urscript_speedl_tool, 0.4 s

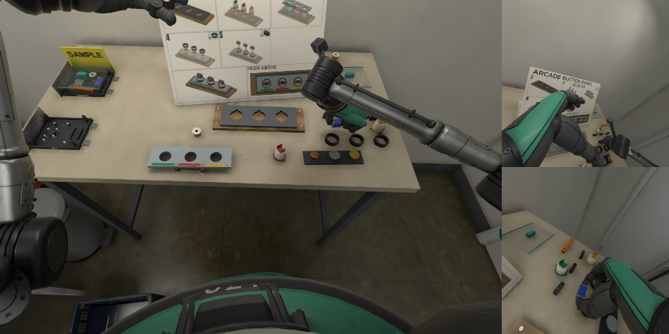R 232 481 423, 0 97 24, 100 -1 7, 12, tips 15 27 124, 16 66 125, 7 44 67, -10 41 59, -21 40 54. L -108 186 400, 93 36 -7, -5 -7 -100, 96, tips 15 12 123, 21 -106 124, 4 -106 125, -13 -107 122, -28 -104 102. Base. Camera 523, 1 86 51, 100 -1 0

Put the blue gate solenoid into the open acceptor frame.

speedl(in_tool([0.025, 0.001, -0.101, 0.00, 0.00, 0.00]), a=5) # right
rq_move(255) # right
set_thumb([0.000, 0.000, 0.000]) # right
set_index([0.000, 0.000, 0.000]) # right
set_middle([0.000, 0.003, -0.008]) # right
set_ring([0.001, 0.001, -0.004]) # right
set_little([-0.001, 0.003, -0.005]) # right
speedl(in_tool([0.000, 0.000, 0.000, 0.00, 0.00, 0.00]), a=5) # left
rq_move(0) # left
set_thumb([0.000, 0.000, 0.000]) # left
set_index([0.000, 0.000, 0.000]) # left
set_middle([0.000, 0.000, 0.000]) # left
set_ring([0.000, 0.000, 0.000]) # left
set_little([0.000, 0.000, 0.000]) # left
set_base([0.000, 0.000, 0.000])
